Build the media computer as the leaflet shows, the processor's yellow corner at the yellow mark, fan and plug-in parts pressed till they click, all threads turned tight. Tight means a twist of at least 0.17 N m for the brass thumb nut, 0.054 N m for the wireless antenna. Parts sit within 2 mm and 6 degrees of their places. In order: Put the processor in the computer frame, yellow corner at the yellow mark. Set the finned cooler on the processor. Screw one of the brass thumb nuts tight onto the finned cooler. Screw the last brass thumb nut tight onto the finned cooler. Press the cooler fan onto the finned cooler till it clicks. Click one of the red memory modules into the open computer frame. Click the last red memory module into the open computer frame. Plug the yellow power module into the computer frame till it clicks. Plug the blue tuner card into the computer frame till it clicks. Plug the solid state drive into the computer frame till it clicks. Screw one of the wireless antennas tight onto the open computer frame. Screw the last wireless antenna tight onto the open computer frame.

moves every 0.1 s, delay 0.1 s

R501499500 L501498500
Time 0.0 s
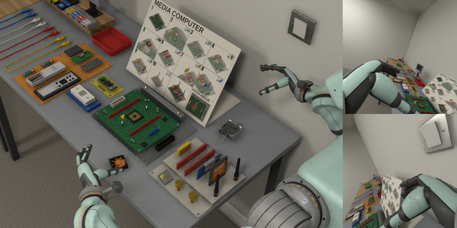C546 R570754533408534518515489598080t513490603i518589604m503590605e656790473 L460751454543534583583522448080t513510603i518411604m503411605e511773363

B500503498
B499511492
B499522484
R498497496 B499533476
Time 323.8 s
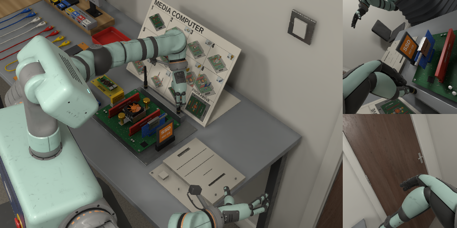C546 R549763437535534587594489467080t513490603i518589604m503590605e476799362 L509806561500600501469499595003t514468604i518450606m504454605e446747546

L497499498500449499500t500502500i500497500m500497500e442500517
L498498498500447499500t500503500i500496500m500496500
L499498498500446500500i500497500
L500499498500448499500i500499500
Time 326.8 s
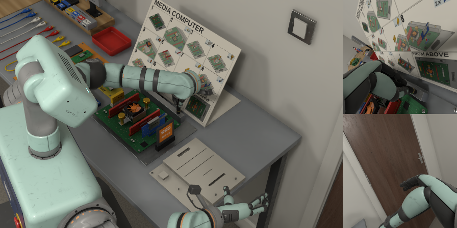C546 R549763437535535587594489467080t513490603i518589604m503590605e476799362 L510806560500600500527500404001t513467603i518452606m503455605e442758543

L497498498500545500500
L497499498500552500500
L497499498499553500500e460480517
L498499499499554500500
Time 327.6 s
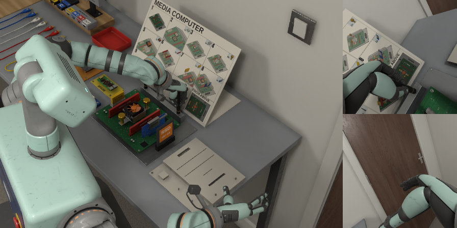C546 R548763437535534587594489467080t513490603i518589604m503590605e476799362 L509806560499600500407499463000t513466603i518452606m503455605e416746554

L499498501500548499500
L499498501500549499500
L499498500500552500500
L500498500500553500500t499493497
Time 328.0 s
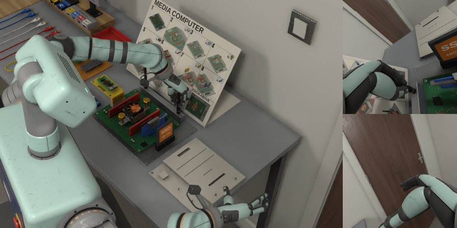C546 R548763437535534587594489467080t513490603i518589604m503590605e476799362 L508806561499600501407499536000t513466604i518452606m503455605e418744555

L500498500499553500500
L500498499500553500500
L500498499500550500500t500495498i499507497m501502499
L500498499501530500500t500498499i500502499m500500499
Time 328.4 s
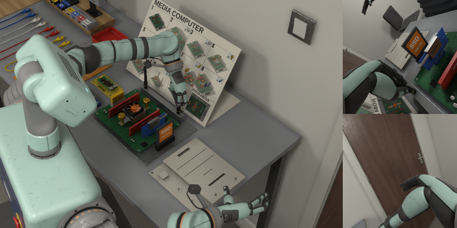C546 R548763437535535587594489467080t513490603i518589604m503590605e476799362 L509806561501600500461500592000t513467603i518453605m503455605e438748549

L499498498501505501500t501500500i500499500m500499500
L498498499501478501500t500501500i500498500m500498500
L498498499501458500500i500497500m500497501
L497498498500449500500t500501500i500497500m500497500e442499518
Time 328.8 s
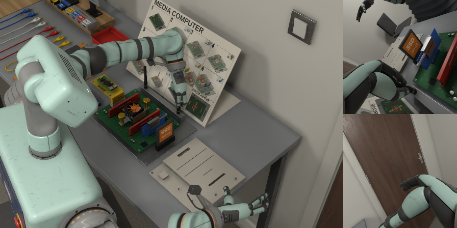C546 R549763437535534587594489467080t513490603i518589604m503590605e476799362 L509806561500600501456499590004t513469604i518451605m503454604e442748547

L498498498500446499500t500503500i500496500m500496500
L499499498500446499500t500502500i500498500
L500498498500447499500t500501500m500498500
L500498497500450499500
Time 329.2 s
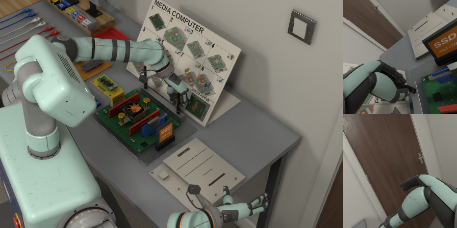C546 R548762437535534587594489467080t513490603i518589604m503590605e476799362 L508806561498600501405498531010t513471604i518447605m503450605e420745554

L500498496500454499500e490497501
L500498496500453499500m500499500e496514497
L501498498500449498500t500501500m500499500
L501497500501447498500m500499500
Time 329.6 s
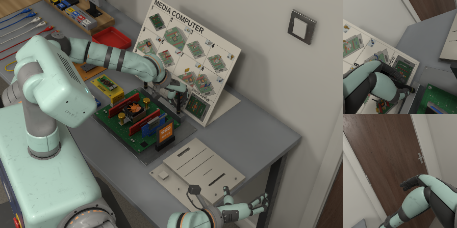C546 R548763437535535587594489467080t513490603i518589604m503590605e476799362 L508806560499600500409499460011t513471604i518447605m503448605e415743555

L501497499501447499500
L501498499501447500500t500501500
L501498499500447501500i499501500m501501500
L501498499500447501500t500497500i499505500m501504500
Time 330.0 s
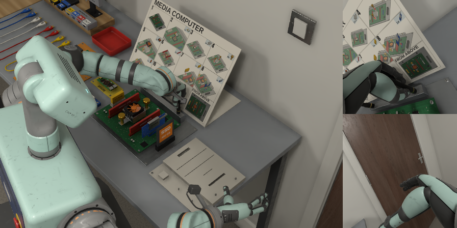C546 R548763437535535587594489467080t513490603i518589604m503590605e477799362 L509806560501600499466500406012t513472604i518447605m503448605e425752551

L500499498501448501500i500505500e543512480
L500499498501464501500t500497501i500505500m500504500
L500498498501484501500t500497500i500500499m500504500
Lt499497500i500500499m500504500
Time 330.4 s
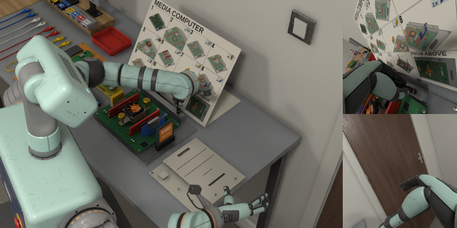C546 R549763437535535587594489467080t513490603i518589604m503590605e476799362 L510806560501600500527500404006t513470604i518451606m504452605e440757544

Lt499496500m500499500
Lt499500500m500501500
Lt500496498i500504499m500502499
L499499499500501500500t501493497i499507498m500504498
L498499499500515500500
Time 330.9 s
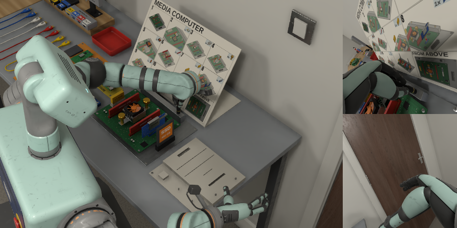C546 R548763437535534587594489467080t513490603i518589604m503590605e476799362 L510806560500600501528501404005t513468605i518449605m504452606e442758543

L498498499500536500500
L498498499499548500500
L497498499500552500500t500492497i500507497
L498498499500554500500t500491497i500508497m500503499
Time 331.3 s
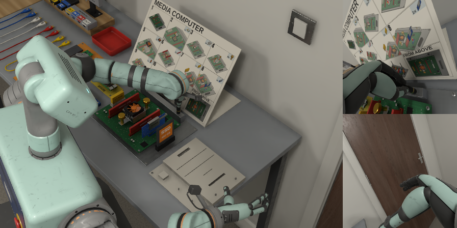C546 R548763437535534587594489467080t513490603i518589604m503590605e476799362 L509806560500600500484500401002t514467604i517450605m503454605e431756548

L498498499500554500500i500509497e466477513
L498499499499554500500
L498499499499554500500
L498498500499551500500t499492497
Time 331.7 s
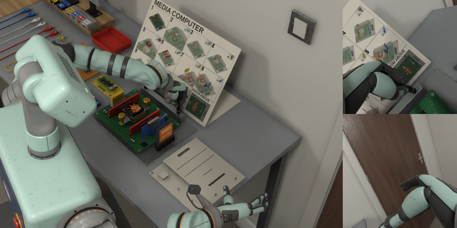C546 R548762437535534587594489467080t513490603i518589604m503590605e476799362 L509806560499600500417499444000t514465603i518451605m503454605e417747554

L499498500500548499500
L500498501500548499500
L500498501500550500500
L500498500500552500500
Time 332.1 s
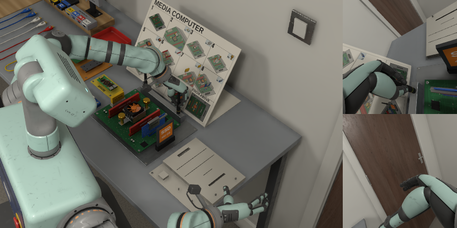C546 R548763437535535587594489467080t513490603i518589604m503590605e476799362 L508806560499600500401499515000t514465603i519451605m503455605e417742555

L501498499499554499500
L501498499499554499500
L501498499501553500500
L501497498501543501500t500492497i499506498
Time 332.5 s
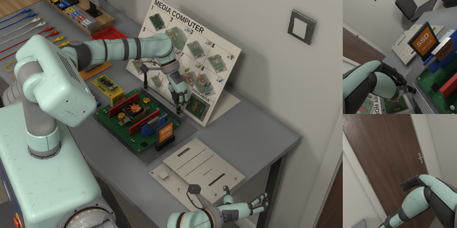C546 R548763438535535587594489467080t513490603i518589604m503590605e476799362 L509806561501600499442501582000t514465603i519452605m503455604e434748550

L500497497501521501500t499498499i499502499m500498500
L499498497501495501500t499505500i499498500m500494500
L498498498501469501500t498507501i499496501m500492501
L498498498501453500500t498507501i500496501m500493501
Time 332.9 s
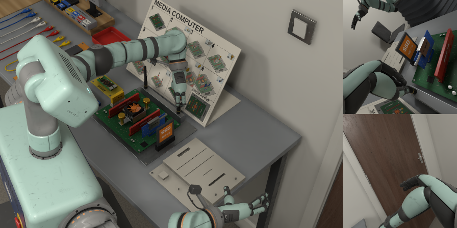C546 R549763437535535587594489467080t513490603i518589604m503590605e476799362 L509806561500600500472500596003t514468604i518451605m503453604e445747546

L498498499501448500500e444496516
L499498499500447499500t500502500i500499500m500499500
L499499498500447499500
L499499497500448499500
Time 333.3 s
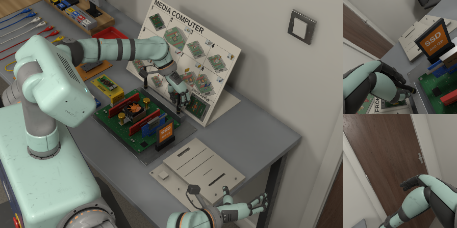C546 R548762437535534587594488467080t513490603i518589604m503590605e476799362 L509806561499600501414499551015t513474605i518447606m503447605e423746554

L500498496500452499500
L500498496500454499500e493504499
L501498497500451499500e499519495
L501497499500448498500
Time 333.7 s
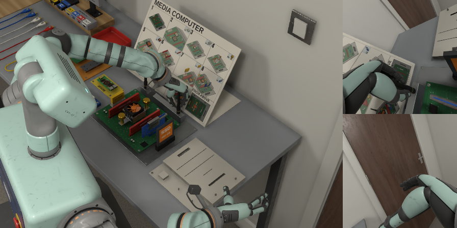C546 R548763437535534587594489467080t513490603i518589604m503590605e476799362 L508806560498600500402498480014t513474604i518447606m503447605e415741555

L501497500501447499500
L501498500501447500500
L501498499501447500500
L501499499501447501500t500496500i500504500m501503500
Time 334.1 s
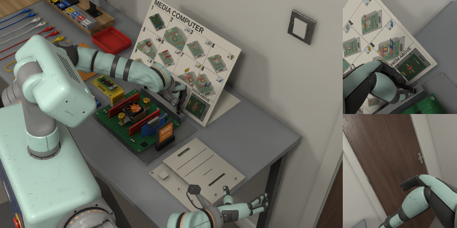C546 R548763437535535587594489467080t513490603i518589604m503590605e476799362 L509806560501600499446500416015t513474604i518447606m503447605e422750552

L501498499501447501500t500495500i500506500m501505500e544514482
L500498499501453501500t500495500i500506500
L499498498501472501500t500495500i500502499m500505500
L499499498500490501500t500495500m500505500
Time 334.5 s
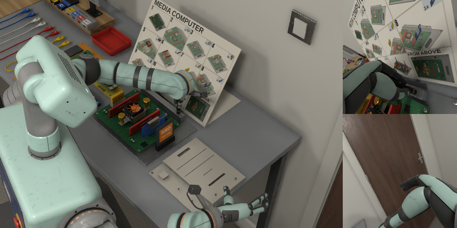C546 R549763437535535587594489467080t513490603i518589604m503590605e476799362 L510806560501600500520500402007t513470605i518451606m504451605e439757545

Lt500495500m499500500
Lt500497499i500505499m500501499
Lt500493497i499509498m500502498
Lt501489495i499512496m500504498
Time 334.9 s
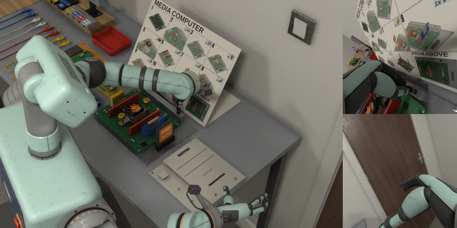C546 R548762437535534587594489467080t513490603i518589604m503590605e476799362 L510806560501600500528500404003t513467605i518450606m503452605e442757543

L499498499500505500500
L498498498500523500500t501489496m500504499
L497498498500541500500t500493497i499508497m501502499
L497498499500551500500t500492497
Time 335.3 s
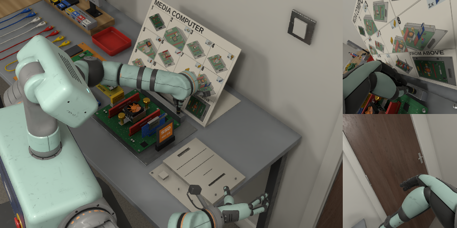C546 R549763437535534587594489467080t513490603i518589604m503590605e476799362 L510806560500600500514500401001t513466604i518452606m503454605e438757545

L497498499500554500500t500491497i499509497m501503499e460481517
L497498499500554500500t500490497i499510497m500503499
L498498499500554500500t500489496
L498499499500554501500t500490496m500504498
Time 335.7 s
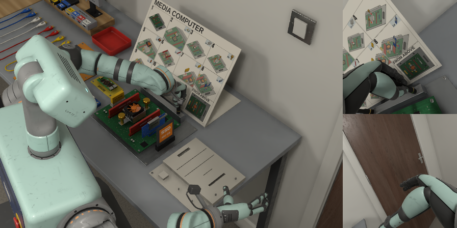C546 R548762437535534587594489467080t513490603i518589604m503590605e476799362 L509806560500600500440500420001t513466604i519452606m504453605e421750552

L498499499499553501500i498510496
L498499500499550500500t501490496
L499498501500547499500
L499498501500548499500
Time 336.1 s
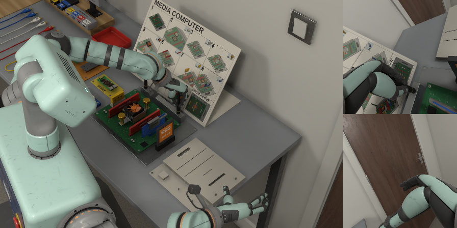C546 R548763437535535587594489467080t513490603i518589604m503590605e476799362 L508806560499600500401499487000t513465604i519453606m503453605e415742555

L500498501500551499500
L501498500500553499500
L501498500499554500500
L501498499500554500500
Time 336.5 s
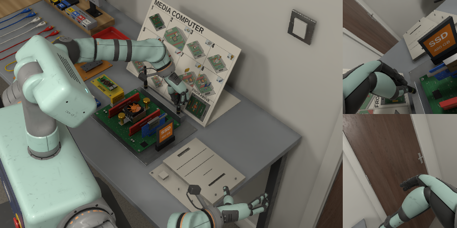C546 R548763437535535587594489467080t513490603i518589604m503590605e476799362 L508806561500600501419500559000t513465604i519453606m503453605e424747553

L501498499500552500500
L500497498500535501500t500493497i499507497m501502499
L500497497501511501500t500500499i499500499m500498500
L499498498501483500500t499506501i500495500m500494501
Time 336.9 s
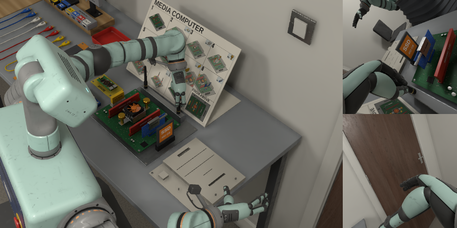C546 R549763437535535587594489467080t513490603i518589604m503590605e476799362 L509806561501600499476501597000t513466604i519454605m503454605e447747545

L498498498501460500500t499507501i500494500m500493501
L498498498500450500500t499507500i499494500m500494500e444499518
L499498499500448500500t500504500i499497500m500498500
L499498499500447500500t500501500
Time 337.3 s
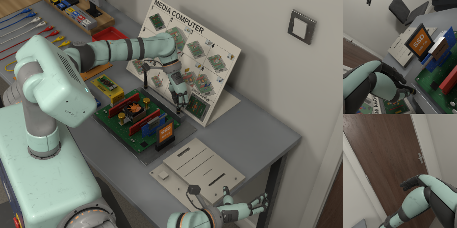C546 R548762437535534587594489467080t513490603i518589604m503590605e476799362 L509806561500600501442499581011t513472605i518449605m503448605e431747552

L500498498500447499500
L500498497500450498500i500501500
L500498496500453498500e488493502
L500498496499453499500e495510498
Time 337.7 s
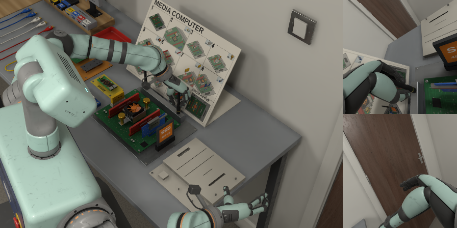C546 R548763437535534587594489467080t513490603i518589604m503590605e476799362 L509806560499600501400499507015t513474605i517447605m503447605e417740556

L501498498500450499500e504519495
L501498500501448499500
L501497500501447499500
L501498500501447500500
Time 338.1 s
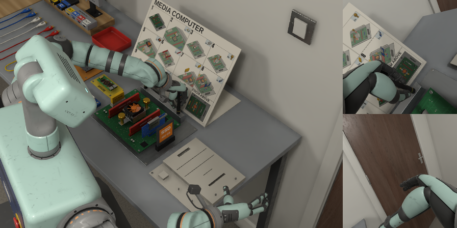C546 R548762437535534587594489467080t513490603i518589604m503590605e476799362 L509806559500600499422500438015t513474605i518448605m503447605e418746554

L501498500501446501500
L501498500501447501500t500495500i500505500m500506500
L500499499501448501500e544512481
L500498499501459501500t500495500i500505500m500506500
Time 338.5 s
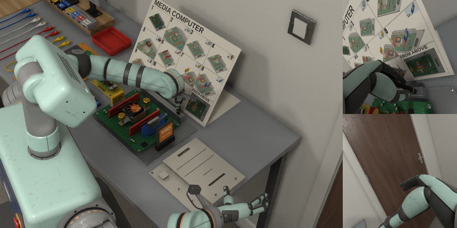C546 R548763437535535587594489467080t513490603i518589604m503590605e476799362 L509806560501600499481500402014t513474605i518448605m503447606e433755548

L499498498500480501500t500495500i500500499m500506500
L498499498500494501500t500495500m500506500
L498499499500498501500t500495500m501501499
L499498499t500497499i500504500m501501499
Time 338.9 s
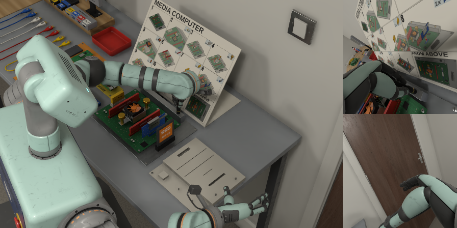C546 R549763437535534587594489467080t513490603i518589604m503590605e476799362 L510806560501600500528500404003t513468605i518449605m503455606e441757544

L499498499500499500500t500492496i499508498m501502498
L499499499500511500500t501489495i499511497m500505498
L499499499500533501500t501488495
L498498499500548500500
